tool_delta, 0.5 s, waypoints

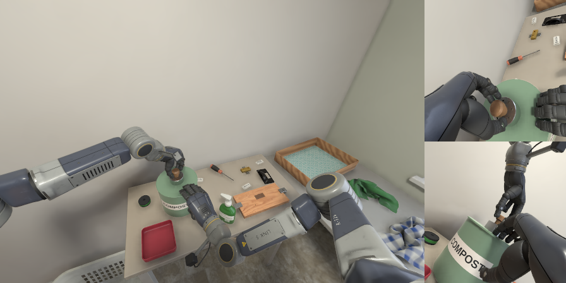R -96 545 383, -47 58 66, -34 -81 47, 62, tips 15 8 125, 21 86 126, 4 86 125, -12 86 122, -27 88 109. L -142 470 463, -1 100 0, -38 0 -92, 33, tips 15 -23 124, 24 -71 125, 7 -71 125, -10 -40 66, -22 -40 59. Base. Camera 661, 0 58 82, 100 0 0

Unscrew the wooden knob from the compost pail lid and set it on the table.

R500491506504500500485t500500500i500491500m500484498r500500500l500500500 L499498501501500578492t500496500i500505500m500505500r500500500l500500500
